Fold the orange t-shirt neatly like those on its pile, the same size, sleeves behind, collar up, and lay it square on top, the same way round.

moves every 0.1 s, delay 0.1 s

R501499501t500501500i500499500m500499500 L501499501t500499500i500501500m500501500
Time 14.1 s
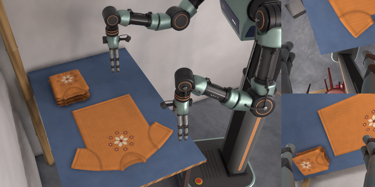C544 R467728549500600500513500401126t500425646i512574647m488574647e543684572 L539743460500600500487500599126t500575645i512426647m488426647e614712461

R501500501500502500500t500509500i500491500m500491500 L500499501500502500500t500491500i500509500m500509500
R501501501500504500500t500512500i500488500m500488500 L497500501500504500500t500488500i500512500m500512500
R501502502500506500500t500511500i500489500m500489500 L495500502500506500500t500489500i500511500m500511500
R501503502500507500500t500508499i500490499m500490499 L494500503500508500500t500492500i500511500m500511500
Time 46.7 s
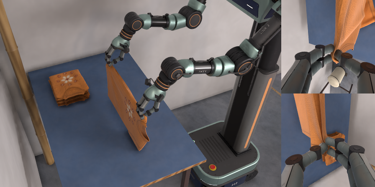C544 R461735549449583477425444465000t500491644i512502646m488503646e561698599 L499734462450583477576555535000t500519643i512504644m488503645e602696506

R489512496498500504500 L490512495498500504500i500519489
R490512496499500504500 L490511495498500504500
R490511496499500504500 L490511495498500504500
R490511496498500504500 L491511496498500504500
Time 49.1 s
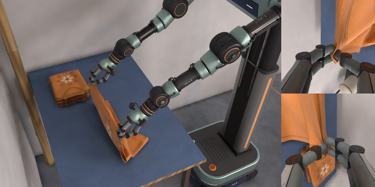C544 R440756540432567469439426472000t500491644i512503646m488503646e542680593 L479754453432567469561574528000t500518643i512504644m488503645e582672494

hold
hold
hold
hold
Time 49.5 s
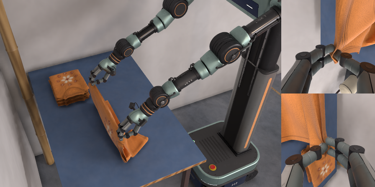C544 R440756540432567469439426472000t500491644i512503646m488503646e542680593 L479755453433567469561574528000t500518643i512504644m488503645e582672494

hold
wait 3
R505499503 L506499502e508514503
R507500504 L508500503501501499500e516526507
R509502505500500499500 L511502504
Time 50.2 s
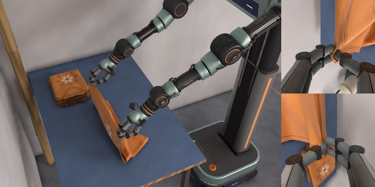C544 R441757540432567469439426472000t500491644i512503646m488503646e543681594 L480756453433568469562574528000t500518643i512504644m488503645e585677495

R510502505 L510501504
R509501505500500499500 L510502504500500499500
R509504505 L509503504
R508504504501500499500 L509504504501500499500
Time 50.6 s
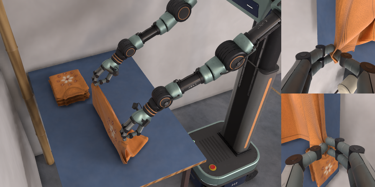C544 R444758542434568469438427472000t500491644i512503646m488503646e547686596 L483757454434569470563573528000t500518643i512504644m488503645e590684498

R509505505 L510505504501500499500
R510504504500500499500 L510504504
R511505505500500498500 L511506504500500498500
R510505505 L511506505
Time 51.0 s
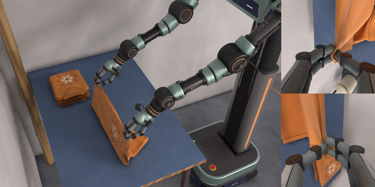C544 R447761543435570470436428471000t500491644i512503646m488503646e551690597 L486760456435570471564571529000t500518643i512504644m488503645e594688499

R511506506501500499500 L510506505501500499500
R511507506501500499500 L511507505501500498500
R511507505501499498500 L511507504
R510507504 L511507504500500499500
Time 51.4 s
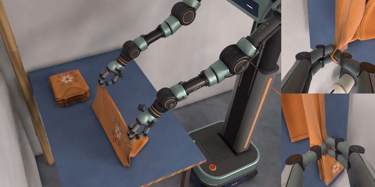C544 R451765545437572470435430470000t500491644i512503646m488503646e554693598 L490764458437572472566569530000t500518643i512504644m488503645e596691501

R510508505501500499500 L511508505501500499500
R511508505501500498500 L510508505501500498500
R511508505 L511509505
R511509506500500499500 L511508504500500499500
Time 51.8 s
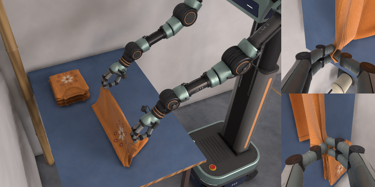C544 R455769547439573471433432469000t500491644i512502646m488503646e556695599 L494768459438574472567568531000t500518643i512504644m488503645e599694502

R510509506501500499500 L511509504501500499500
R510509505 L511509505501500498500
R511509504501500498500 L511509505
R511509505 L510509505500500499500
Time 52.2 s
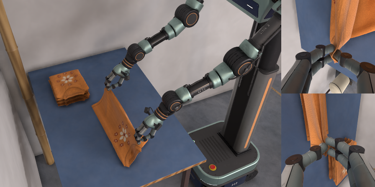C544 R460774549440575472432434468000t500491644i512502646m488503646e559697601 L498773462440575473569566531000t500518643i512504644m488503645e602696503

R510508505500500499500 L511509504500500499500
R511509506500500499500 L511509504501500498500
R510508505501500499500 L511508505
R511508505501500499500 L511508505
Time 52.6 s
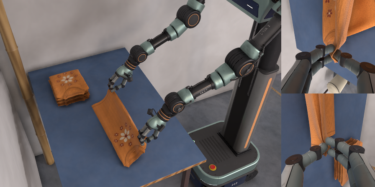C544 R463777551441576472431435468000t500491644i512502646m488503646e561699602 L502777463442577474570564532000t500518643i512504644m488503645e604697504

R511508505501500499500 L511508505500500499500
R512508505500500498500 L511507504500500498500
R511507505 L511507505501500498500
R511507506501500499500 L511507505
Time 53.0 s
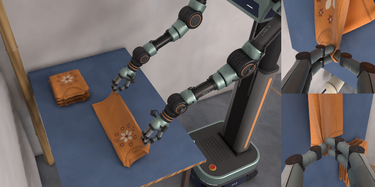C544 R468781552443578473430437468000t500491644i512502646m488503646e564701603 L506780465443578474571562532000t500518643i512504644m488503645e606699506

R510506505501500499500 L510507504
R509506504 L510507504500500499500
R508507504 L509506504
R507507504 L508507504
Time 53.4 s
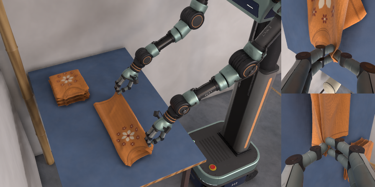C544 R471785554444578473429438467000t500491644i512502646m488503646e566702604 L510784467444579475572561533000t500518643i512504644m488503645e609701507

R507507504 L507508503
R506507503 L506507503
R506508503 L506507502
R505506503 L506507502
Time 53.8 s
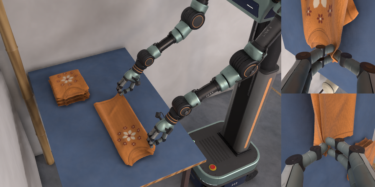C544 R473788555444578473429438467000t500491644i512502646m488503646e567702604 L512788468444579475572561533000t500518643i512504644m488503645e609701507

R505506503 L505506502
R505506502 L504505502
R504505501 L504504502
R502502501
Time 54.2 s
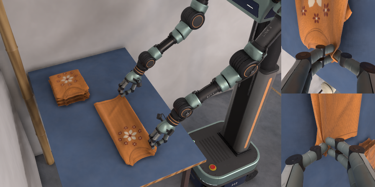C544 R475791556444578473429438467000t500491644i512502646m488503646e566702604 L513790468444579475572561533000t500518643i512504644m488503645e609701507

hold
hold
hold
R502499501 L501501500
R502501501501501500500 L501502500
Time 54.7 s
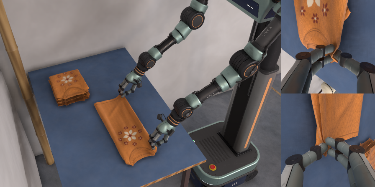C544 R475792556444578473429438467000t500491644i512502646m488503646e566702604 L513791468444579475572561533000t500518643i512504644m488503645e609701507

R503503501 L501503500
R502503501 L501503500
R503503502500500499500 L501502500
R502501502 L502502501
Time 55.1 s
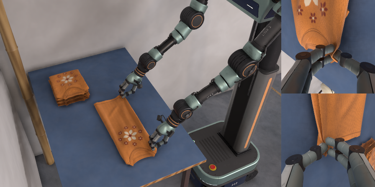C544 R475793556444579474428438467000t500491644i512502646m488503646e565701604 L513793468444579475572561533000t500518643i512504644m488503645e607699505

hold
R502499501
L501498500
hold
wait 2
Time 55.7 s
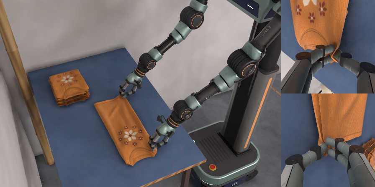C544 R476794556444579474428439467000t500491644i512503646m488503646e565701604 L513793468444579475572561533000t500518643i512504644m488503645e606699505

R500499500t500524486i500481489m500479488 L501498500t500477489i500516490m500517489
R499498500t500512493i500493495m500492494 Lt500486495i500502497m500503496
R499497500t500494499i500511499m500510499 L501498500t500499500i500482501m500484501
R499497500t500485501i500520500m500519500 L500498500t500506502i500479502m500475502
R499496500t500483502i500521501m500520501 L500497500500499500500t500509503i500474502m500475502
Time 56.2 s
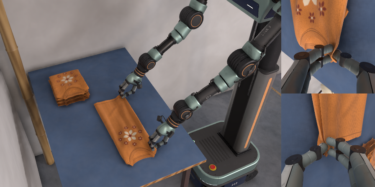C544 R475793556444579474428439467007t500486643i512511645m488511645e564701603 L513793468444579475572561533008t500517643i512492645m488492645e606699505

R499496500i500514501m500514501 Lm500484501
R499497500t500496501i500505501m500506500 L501498501t500503501i500491501m500494501
R499497500500500501500m500501500 Li500498500m500499500
Lt500499500
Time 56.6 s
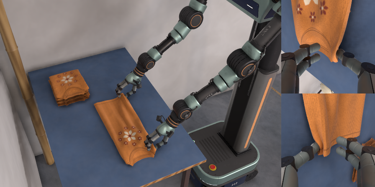C544 R474793556444579474428439467032t500475645i512524647m488524646e564701603 L513793468444579474572561533031t500525646i512476647m488477647e605699505

R501498500
hold
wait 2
R505498502 L504498502
R508498503 L508498503
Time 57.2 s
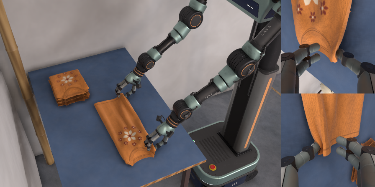C544 R474792556444579474429438467031t500476645i512523647m488524646e565701603 L513793468444579474572561533030t500524646i512476646m488477647e606699505

R511499505 L511498505
R511498505 L512498505499500501500
R512498506 L512498506
R512498505 L512498506
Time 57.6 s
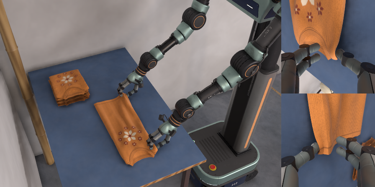C544 R478792557444579474429438467031t500476645i512523647m488523646e571704606 L517793470444579474571562533030t500524646i512476646m488477647e613703509

R512497505500500499500 L512497506500501500500
R513496506 L513495505501501499500
R514492506501500498500 L514492506501500498500
R514490506502500496500 L513489506501500497500
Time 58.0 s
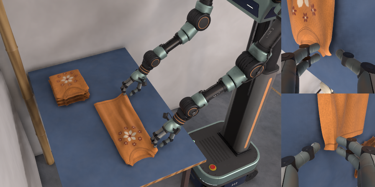C544 R484791560445580475427440467031t500476645i512523647m488523646e578707609 L522791472445580475572561533030t500524646i512476646m488477647e620707513

R510487504502500495500 L510488505502500496500
R507487503502500495500 L507487503503500495500
R503486502502500495500 L504486502503500494500
R502486501503500495500 L502486501502500494500
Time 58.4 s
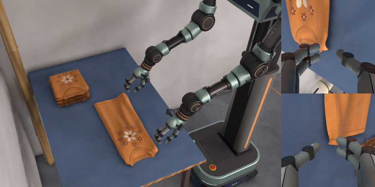C544 R487787562451584477424446465031t500476645i512523647m488523646e581708609 L526787474450583477576555535030t500524646i512476646m488477647e624708515

R501485501503500494500 L501485501502500494500
R502484501503500494500 L501485501503500494500
R501483501502500494500 L502484501503500494500
R501484500502500494500 L501484500503500494500
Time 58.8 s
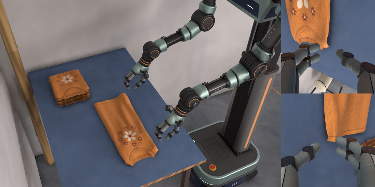C544 R487781562458589481420453463031t500476645i512523647m488523646e580708609 L526781474457588481580547537030t500524646i512476646m488477647e622707514

R501485500503500494500 L501484500503500494500
R501485500503500494500 L500484500502500494500
R500485500503500494500 L501485500502500494500
R500485501503500495500 L500485500502500495500
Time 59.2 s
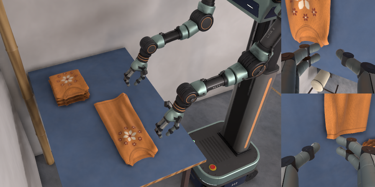C544 R488775562466593484416462461031t500476645i512523647m488523646e577707607 L526775474465592484584538538030t500524646i512476646m488477647e619706513

R501487501502500495500 L501487500502500495500
R501489500502500496500 L501489500502500496500
R501493501501500497500 L501493500
L501497500501500499500
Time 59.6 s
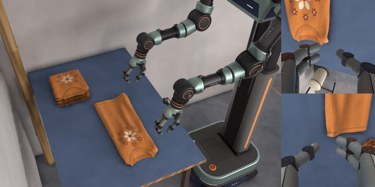C544 R488770562472595487414469460031t500476645i512523647m488523646e575706606 L526770474471595487586532539030t500524646i512476646m488477647e617705512

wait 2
L501499501
hold
R500499500
hold
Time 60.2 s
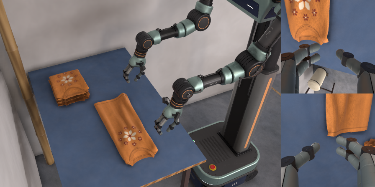C544 R488770562472595487413470460031t500476645i512523647m488523646e575705606 L526770474471595487586531539030t500524646i512476646m488477647e616705512

hold
R501500500
hold
hold
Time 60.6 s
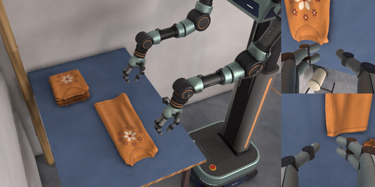C544 R487770562472595487413470460031t500476645i512523647m488523646e574705605 L526770474471595487586531539030t500524646i512476646m488477647e616705512

R501496500500497500500t500491500i500509500m500508500 L499496500500497499500t500508500i500492500m500492500
R500494500501494499500t500489500i500511500m500511500 L498492500500494499500t500511500i500490500m500489500
R499493501501492499500 L496490500500492499500
R498492500501492499500m500505500 L496489500501491498500i500495500
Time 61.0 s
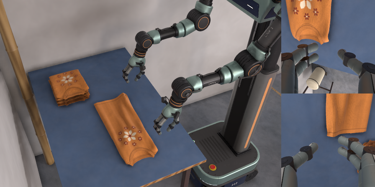C544 R487769562474596486415471455047t500467646i512531647m488531647e573705606 L526768474473595486584530544045t500532646i512469647m488470647e615704513

R499491500501491499500 L495488500501491498500
R499490499501490498500 L495488501501491498500
R499490500501490498500 L495487500501490498500
R498489500501490498500 L495486500501489498500
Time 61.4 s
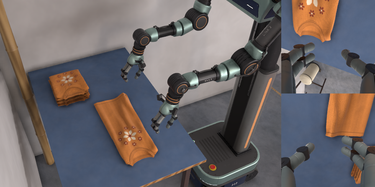C544 R486765561478596485422473444052t500465645i512534647m488534647e570704606 L523764474478596484579527556051t500535646i512467647m488466647e610702513

R499489499501489498500 L494485500501489498500
R499489499501488499500 L494485500502488498500
R499489499502487499500 L494485500502487499500
R499488499502487498500 L494485500502487498500
